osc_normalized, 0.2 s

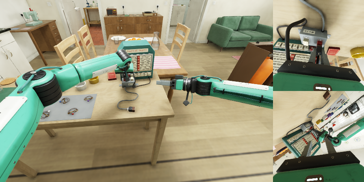R 661 -187 146, 52 83 -21, -70 56 45, 47. L 848 9 87, 56 0 -83, 0 100 0, 17. Camera 139 -9 524, 77 -7 -63, -9 -100 0

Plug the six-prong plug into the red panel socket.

[-0.002, 0.001, 0.002, 0.000, 0.000, 0.000, 0.14, -0.002, 0.000, -0.035, 0.000, 0.000, 0.000, 1.00]
